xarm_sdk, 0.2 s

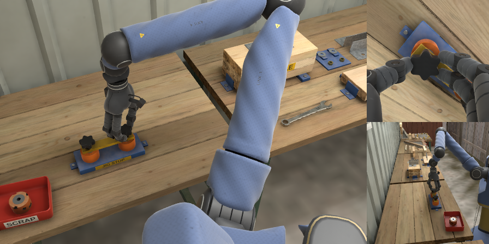R 426 -552 102, 0 1 -100, 28 96 1, 35, tips 0 -33 176, 15 25 178, -15 25 178. Base. Camera 63 290 1035, 14 -69 -71, -98 -20 0
arm.set_servo_cartesian([426.4, -551.7, 102.4, 179.7, -0.1, 163.4])
arm.set_gripper_position(196)
arm.move_thumb(0.0, -32.8, 176.0)
arm.move_index(15.2, 24.8, 177.7)
arm.move_middle(-15.2, 24.9, 177.6)
base.move(0.0, 0.0, 0.0)

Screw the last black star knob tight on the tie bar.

arm.set_servo_cartesian([427.4, -552.7, 102.8, 180.1, -0.2, 140.5])
arm.set_gripper_position(113)
arm.move_thumb(0.0, -14.0, 170.1)
arm.move_index(15.2, 7.4, 172.0)
arm.move_middle(-15.2, 8.2, 171.9)
base.move(0.0, -0.1, 0.0)
